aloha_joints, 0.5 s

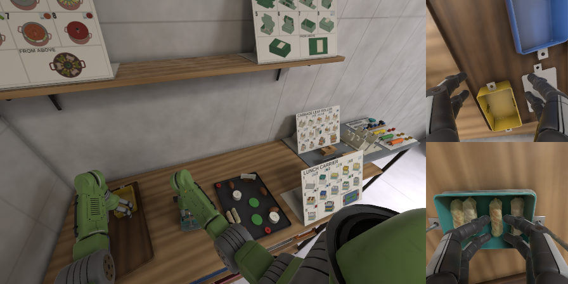R joints -20 10 34 52 141 117 -11, 532 -33 898, 0 0 -100, -99 14 0, 22, tips 18 -19 146, 18 19 146, -18 19 146, -18 -19 146. L joints 10 18 36 45 138 123 29, 591 287 951, 0 0 -100, 16 99 0, 106, tips 18 62 147, 18 -61 147, -18 -61 147, -18 61 147. Torso joints 836. Base. Camera 115 -26 1692, 72 -25 -65, -32 -95 0
[0.173, 0.315, 0.628, 0.783, 2.402, 2.140, 0.501, 0.84, 0.018, 0.062, 0.147, 0.018, -0.061, 0.147, -0.018, -0.061, 0.147, -0.018, 0.061, 0.147, -0.351, 0.169, 0.589, 0.905, 2.455, 2.042, -0.193, 0.17, 0.018, -0.019, 0.146, 0.018, 0.019, 0.146, -0.018, 0.019, 0.146, -0.018, -0.019, 0.146, 0.836, 0.000, 0.000, 0.000]

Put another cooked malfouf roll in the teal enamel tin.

[0.173, 0.316, 0.627, 0.782, 2.402, 2.139, 0.502, 0.84, 0.018, 0.062, 0.147, 0.018, -0.061, 0.147, -0.018, -0.061, 0.147, -0.018, 0.061, 0.147, -0.349, 0.149, 0.656, 0.919, 2.400, 2.138, -0.249, 0.19, 0.018, -0.020, 0.146, 0.018, 0.021, 0.146, -0.018, 0.020, 0.146, -0.018, -0.020, 0.146, 0.836, 0.000, 0.000, 0.000]
